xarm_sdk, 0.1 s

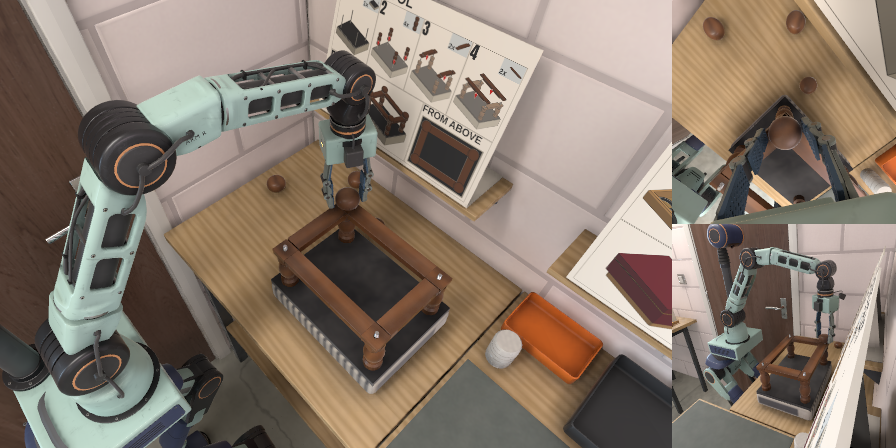R 574 -33 217, 1 0 -100, 88 -47 1, 59. Base. Camera 130 -486 924, 42 46 -79, 73 -68 -1
arm.set_servo_cartesian([574.2, -33.0, 217.0, 179.7, -0.3, 61.9])
arm.set_gripper_position(361)
base.move(0.0, 0.0, 0.0)

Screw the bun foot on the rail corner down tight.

arm.set_servo_cartesian([574.3, -32.9, 217.1, 180.1, -0.5, 89.4])
base.move(-0.1, -0.1, 0.0)
